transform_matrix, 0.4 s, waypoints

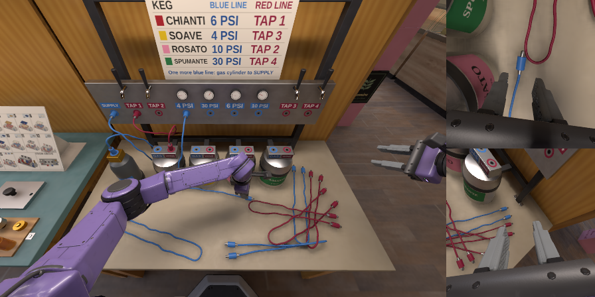R 460 -474 340, 69 32 -64, 71 -45 54, 38. L 472 -89 93, 10 -19 -98, -97 20 -14, 38. Base. Head 1 48. Camera 129 0 738, 67 1 -74, 1 -100 0
right matrix: 0.116 0.710 0.694 0.460 0.835 -0.449 0.320 -0.474 0.539 0.542 -0.645 0.340; gripper: 0.038
left matrix: -0.220 -0.971 0.097 0.472 -0.961 0.199 -0.190 -0.089 0.165 -0.135 -0.977 0.093; gripper: 0.038
base: 0.000 0.000 0.000
head: 0.010 0.838

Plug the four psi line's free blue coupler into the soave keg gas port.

right matrix: 0.116 0.710 0.695 0.461 0.835 -0.449 0.319 -0.474 0.538 0.543 -0.645 0.340
left matrix: -0.186 -0.976 0.115 0.480 -0.972 0.166 -0.165 -0.104 0.142 -0.143 -0.980 0.020; gripper: 0.025
